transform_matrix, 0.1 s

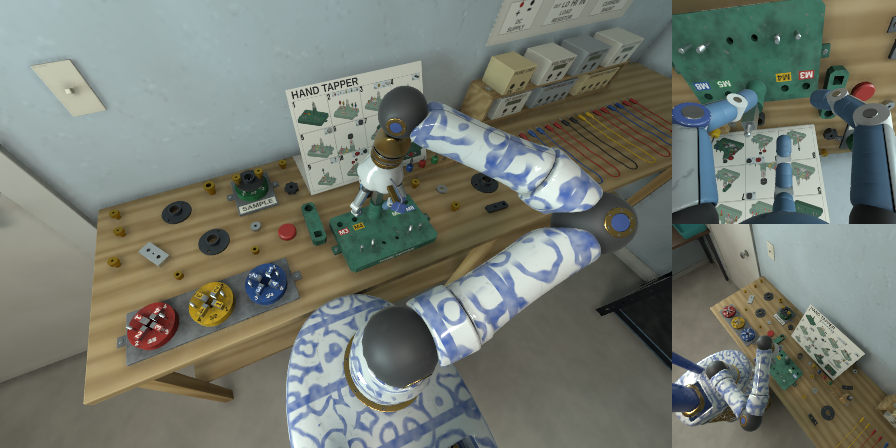R 366 -105 172, 15 4 -99, 56 82 12, 60, tips 0 -38 147, 32 19 147, -33 19 147. Base. Head -22 55. Camera 6 124 675, 53 -21 -82, -37 -93 0
matrix: -0.813 0.561 0.155 0.366 0.572 0.819 0.036 -0.105 -0.107 0.117 -0.987 0.172; gripper: 0.060; thumb: 0.000 -0.038 0.147; index: 0.032 0.019 0.147; middle: -0.033 0.019 0.147
base: 0.000 0.000 0.000
head: -0.382 0.959

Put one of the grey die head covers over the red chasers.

matrix: -0.711 0.691 0.132 0.372 0.697 0.718 -0.005 -0.176 -0.098 0.089 -0.991 0.172; index: 0.033 0.019 0.147
